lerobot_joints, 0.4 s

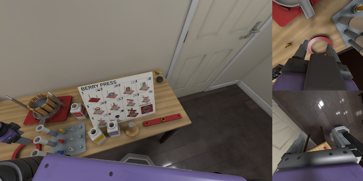R joints 147 68 29 53 -31 -118 -71, 450 -670 354, 0 0 -100, -100 6 0, 94. L joints 100 130 65 106 -75 -90 -20, 199 628 92, 0 0 -100, -44 -90 0, 66. Torso joints 796. Base. Head 6 54. Camera 122 7 722, 58 6 -81, 10 -100 0
{"right_j1.pos": 146.5, "right_j2.pos": 67.8, "right_j3.pos": 28.8, "right_j4.pos": 53.3, "right_j5.pos": -31.3, "right_j6.pos": -118.1, "right_j7.pos": -71.0, "right_grip.pos": 100, "left_j1.pos": 100.4, "left_j2.pos": 130.1, "left_j3.pos": 64.9, "left_j4.pos": 106.1, "left_j5.pos": -74.9, "left_j6.pos": -90.1, "left_j7.pos": -20.3, "left_grip.pos": 70, "t1.pos": 796.1, "forward.pos": 0.0, "left.pos": 0.0, "turn_left.pos": 0.0, "pan.pos": 5.6, "tilt.pos": 54.3}

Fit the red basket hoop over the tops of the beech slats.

{"right_j1.pos": 144.3, "right_j2.pos": 66.6, "right_j3.pos": 29.3, "right_j4.pos": 51.7, "right_j5.pos": -30.4, "right_j6.pos": -117.3, "right_j7.pos": -72.0, "right_grip.pos": 100, "left_j1.pos": 100.5, "left_j2.pos": 129.2, "left_j3.pos": 64.6, "left_j4.pos": 105.6, "left_j5.pos": -74.8, "left_j6.pos": -90.1, "left_j7.pos": -19.9, "left_grip.pos": 70, "t1.pos": 796.1, "forward.pos": -58.7, "left.pos": -0.3, "turn_left.pos": 0.8, "pan.pos": 5.6, "tilt.pos": 54.3}
